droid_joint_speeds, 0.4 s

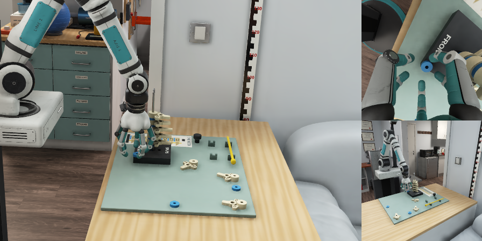R joints -15 20 132 11 28 28, 423 119 66, -3 8 -100, 92 -39 -6, 61, tips 0 -38 147, 37 -12 147, 23 31 146, -23 31 146, -36 -12 147. Torso joints 691. Base. Camera 529 -1547 802, 3 94 -35, 100 -1 6

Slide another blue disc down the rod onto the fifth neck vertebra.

[-0.13, 0.04, -0.01, -0.32, -0.13, 0.67, 0.70, 0.000, 0.017, 0.000, -0.015, 0.003, 0.000, -0.008, -0.011, 0.000, 0.008, -0.011, 0.000, 0.015, 0.007, 0.000, 0.000, 0.000, 0.000, 0.000]
